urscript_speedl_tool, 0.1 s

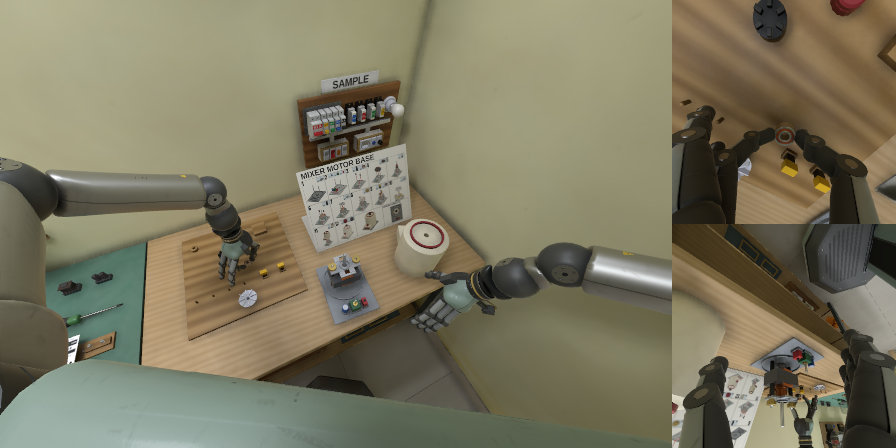R 244 624 243, -44 88 17, -36 -1 -93, 126, tips 0 -76 145, 23 74 147, 0 74 147, -23 74 146. L -299 694 395, -2 100 -2, 60 2 80, 20, tips 0 21 144, 23 -82 143, 0 -17 146, -23 -78 145. Base. Head 7 51. Camera 1572, 0 78 63, 100 0 0

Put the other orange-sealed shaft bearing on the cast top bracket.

speedl(in_tool([0.000, 0.000, 0.000, 0.00, 0.00, 0.00]), a=5) # right
rq_move(0) # right
set_thumb([0.000, 0.000, 0.000]) # right
set_index([0.000, 0.000, 0.000]) # right
set_middle([0.000, 0.000, 0.000]) # right
set_ring([0.000, 0.000, 0.000]) # right
speedl(in_tool([-0.070, 0.038, -0.041, 0.01, -0.01, -0.09]), a=5) # left
rq_move(245) # left
set_thumb([0.000, 0.000, 0.000]) # left
set_index([0.000, 0.013, 0.008]) # left
set_middle([0.000, 0.000, 0.000]) # left
set_ring([0.000, 0.000, 0.000]) # left
set_base([0.000, 0.000, 0.00])
set_head([0.00, 0.00])
